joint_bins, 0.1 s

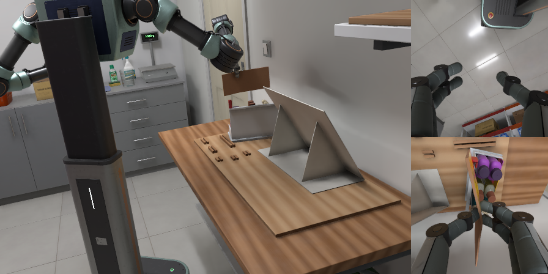R joints 5 51 116 43 -103 -16, 453 -441 336, 20 -17 -97, 83 55 7, 0, tips 0 -7 145, 12 8 146, -12 8 146. L joints -36 38 139 30 -96 28, 233 299 216, 0 0 -100, -100 0 0, 49, tips 0 34 146, 12 -33 147, -12 -33 147. Torso joints 918. Base. Camera -1241 -839 667, 89 30 -34, 29 -95 -10

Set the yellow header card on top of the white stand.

130 128 123 126 127 135 0 128 128 128 128 128 128 128 128 128 128 128 128 128 128 128 100 128 128 128 128 128 128 128 128 128 128 128 128 128
